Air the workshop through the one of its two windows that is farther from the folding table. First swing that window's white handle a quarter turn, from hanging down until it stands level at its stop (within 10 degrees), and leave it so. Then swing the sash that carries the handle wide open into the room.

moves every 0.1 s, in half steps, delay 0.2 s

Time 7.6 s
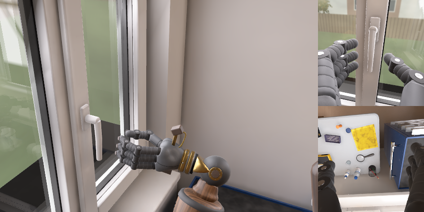C527 R691658343500600500409500542126t500425645i523574647m500574647r477574647e676565266 L484622437405480525525500597044t500532645i523470647m500470647r477470647e507703384

L499500498
hold
L494504501t500494500i500506500m500506500r500506500
L473520509t500488500i500512500m500512500r500512500
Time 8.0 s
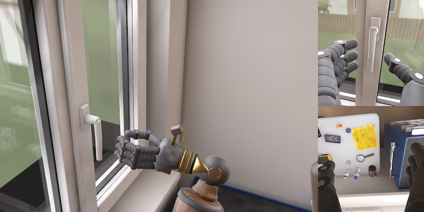C527 R691658343500600500409500542126t500425645i523574647m500574647r477574647e676565266 L484621437405480525525500597044t500532645i523470647m500470647r477470647e506703384

L453534516t500488500i500512500m500512500r500512500
L439536520t500488500i500511500m500511500r500511500
L436528519t500495498i500502499m500502499r500502499
L442518516t500499500i500501500m500501500r500501500
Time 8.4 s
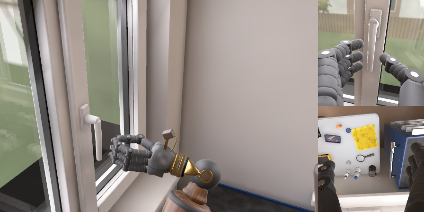C527 R692658343500600500409500542126t500425645i523574647m500574647r477574647e676565266 L477627439405479524525500597025t500522645i523480647m500480647r477480647e496702383

L449508513500500500500t500497499i500502500m500502500r500502500
L459500511t500489496i500507498m500507498r500507498
L469496509t500501500i500501500m500501500r500501500
L483498505t500498500i500501500m500501500r500501500
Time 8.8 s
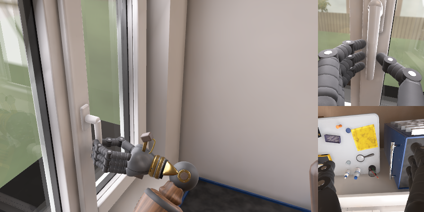C527 R691658343500600500409500542126t500425645i523574647m500574647r477574647e676565266 L466630443405479524525500597019t500519644i523482646m500482646r477482646e474695379

L494500502t500493498i500504499m500504499r500504499
L502500504t500485494i500508497m500508497r500508497
Lt500503501i500499500m500499500r500499500
L502498506t500506503i500497502m500497502r500497502
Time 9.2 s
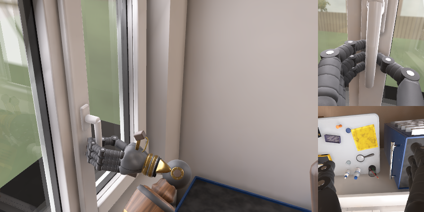C527 R691658343500600500409500542126t500425645i523574647m500574647r477574647e676565266 L461630444405479524525500597008t500512643i523487645m500487645r477487645e467690378

L505498511504500498500t500510505i500495503
L510496524518500490500t500505502i500498501
L514492538529500485500t500502501
L517488545532500484500
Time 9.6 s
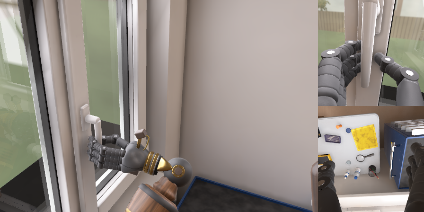C527 R691658343500600500409500542126t500425645i523574647m500574647r477574647e676565266 L462630446405479524525499597011t500514644i523486646m500486646r477486646e470691380

L521486550533500486500i500506498
L524482555535500485500i500508498m500508498r500512497
L524478555535500485500i500510497m500511497r500515496
L520476546532500484500i500513497m500513497r500517496
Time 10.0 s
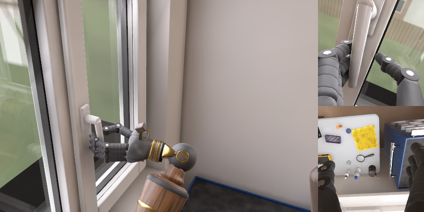C527 R690657341500600501409500542126t500425645i523574647m500574647r477574647e676565266 L464627452403487519522470593022t500516645i523478648m500477648r477474649e485693388

R505504507 L517474534532500484500i500517496m500515496r500517496
L514472527534500483500i500519495m500516496r500515496
L511470526534500483500i500521494m500516495r500514496
L511468526532500484500i500521494m500516496r500513497
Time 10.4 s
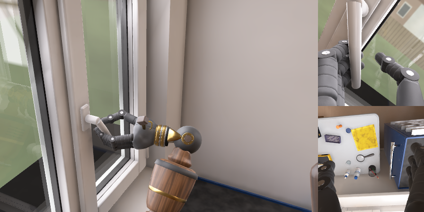C527 R691657343500600500409500542126t500425645i523574647m500574647r477574647e676565266 L467623458401495516516445582019t500516645i523476649m500479648r477482647e496688395

L512466523533500486500i500521494m500515496r500512497
L512466519534500483500i500522493m500514496
L511464515534498483500i500522493m500513496r500508498
L508462514534498483500i500522493r500506498
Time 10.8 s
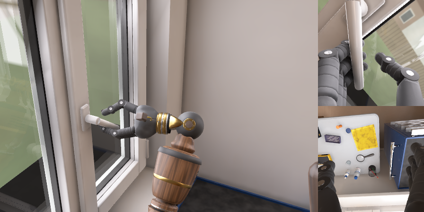C527 R691657343500600500409500542126t500425645i523574647m500574647r477574647e676565266 L467619461401501516510427567015t500516645i523480648m500484647r477488646e501682401

L509462511534500483500i500522492r500505498
L508460508532500484500i500522492r500503499
L507460506534500483500i500522492
L505458502534500483500i500522492r500501500
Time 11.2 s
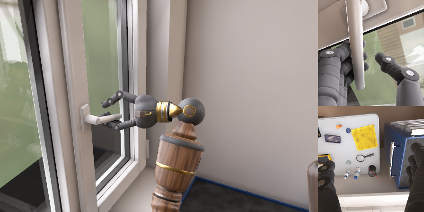C527 R691657343500600500409500542126t500425645i523574647m500574647r477574647e676565266 L468613463402510518498410543012t500516645i523482647m500486646r477491645e505676404

L504458500533500481500i500523492r500501500
L503456497533500481500i500523491m500510497r500499500
L504458494530500485500
L504468494518498490500r500499500
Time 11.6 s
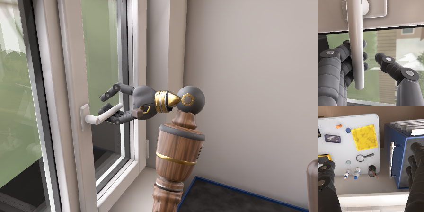C527 R691658343500600500409500542126t500425645i523574647m500574647r477574647e676565266 L468608463404518522486403520012t500516645i523483647m500487646r477489646e506670407

Lm500511497
Li500524491r500502500
R507502497
L508478494
L517488493503498501500i500525490m500513496
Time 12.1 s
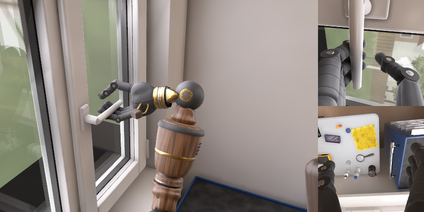C527 R690657343500600500409500542126t500425645i523574647m500574647r477574647e676565266 L467607463405520524481402509015t500516645i523483647m500484647r477485647e506668408

L528496488503496503500
L541498484504494505500r500503499
L554496483506492508500r500500499
L567492484506490515500i500516493m500505498r500499500
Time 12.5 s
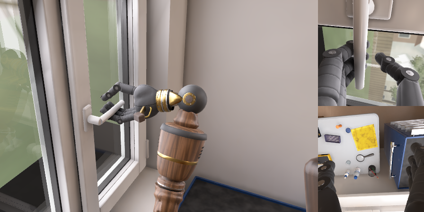C527 R690657344500600500409500542126t500425645i523574647m500574647r477574647e676565266 L470608462404517523484402507008t500516645i523490645m500490645r477487647e508670407

L579490486505486517500i500513494m500502499
L584490488506486519500i500511495m500501500r500498501
L588492492505486522500i500509496m500499500
L588492497501484523500i500508497m500498500r500499500
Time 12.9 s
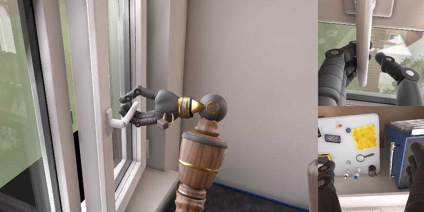C527 R691658343500600500409500542126t500425645i523574647m500574647r477574647e676565266 L484608459401506516494400501006t500516645i523494644m500492645r477487646e520675406

L589494503500484524500i500506498m500498500
L586494508498486525500i500505499m500497501
L584496512497486523500i500504499m500498501
L579498516494486522500i500502499m500498501
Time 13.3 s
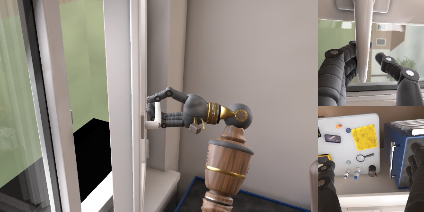C527 R691658343500600500409500542126t500425645i523574647m500574647r477574647e676565266 L502607460401488506512401500010t500516645i523493644m500489645r477485647e536676402

L574500520492486521500i500501499m500498500
L563506519492488517500i500499500
L549512518493490514500t500505500i500492501m500493500r500496499
L535514515493492509500t500511500i500484502m500488500r500490499
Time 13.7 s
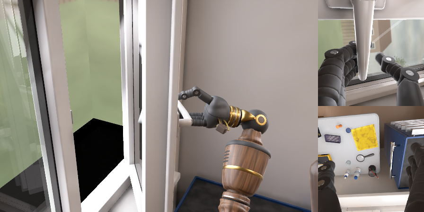C527 R691658343500600500409500542126t500425645i523574647m500574647r477574647e676565266 L518607464404472496528404507012t500516645i523493644m500487646r477484647e545673401

L523510512494494507500t500510500i500484502r500488499
L509504507m500493500r500492500
L501500502i500494501r500498500
Lr500501501
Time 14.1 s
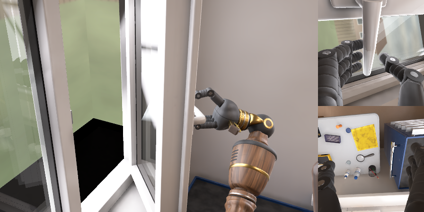C527 R691658343500600500409500542126t500425645i523574647m500574647r477574647e676565266 L526609467407465492534407513030t500524645i523479646m500476646r477475646e549669401

hold
L507500491499502498500
L528504464500502489500
L547506436498502481500
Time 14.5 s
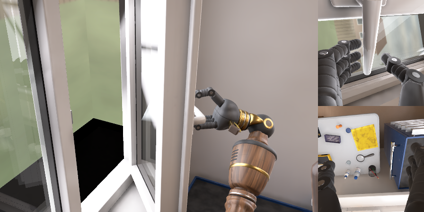C527 R691658343500600500409500542126t500425645i523574647m500574647r477574647e676565266 L526609467407465493534407513034t500526645i523476647m500475646r477475647e549668401

L554506413498504475500
L548502399496502471500
L532496393491500469500
L510490391488502468500
